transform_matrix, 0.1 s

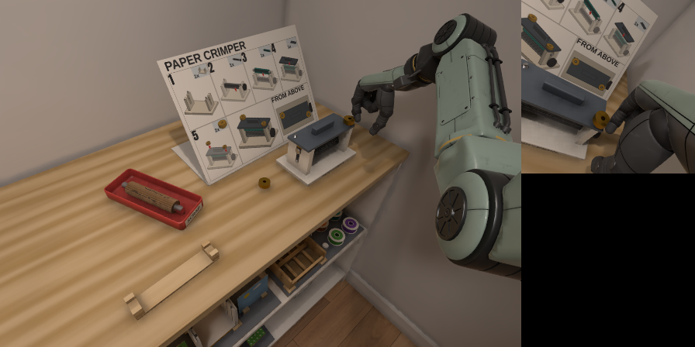R 699 -126 122, 1 0 -100, 93 35 1, 23, tips 19 27 149, 19 87 150, 8 52 90, -13 48 79. Base. Camera 123 191 513, 72 -7 -69, -8 -100 2
matrix: -0.355 0.935 0.008 0.699 0.935 0.355 -0.003 -0.126 -0.006 0.006 -1.000 0.122; gripper: 0.023; thumb: 0.019 0.027 0.149; index: 0.019 0.087 0.150; middle: 0.008 0.052 0.090; ring: -0.013 0.048 0.079
base: 0.000 0.000 0.000

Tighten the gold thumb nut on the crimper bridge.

matrix: -0.360 0.933 0.002 0.685 0.933 0.360 -0.002 -0.111 -0.002 0.001 -1.000 0.121; gripper: 0.021; thumb: 0.019 0.028 0.149; index: 0.020 0.082 0.150; middle: 0.007 0.053 0.089
